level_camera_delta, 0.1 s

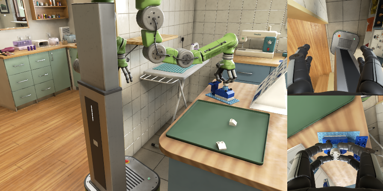R 493 436 1263, 0 100 0, -56 0 83, 10, tips 19 -13 130, 18 13 130, -18 16 132, -18 -16 132. L -163 471 1478, 0 100 0, 80 0 -59, 126, tips 18 74 147, 18 -74 147, -18 -74 147, -18 74 147. Base. Camera 549, 0 38 93, 100 1 0

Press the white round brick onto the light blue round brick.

R500500500500500500501t500500500i500501500m500489494r500510494 L500500500500500500500 B500500500
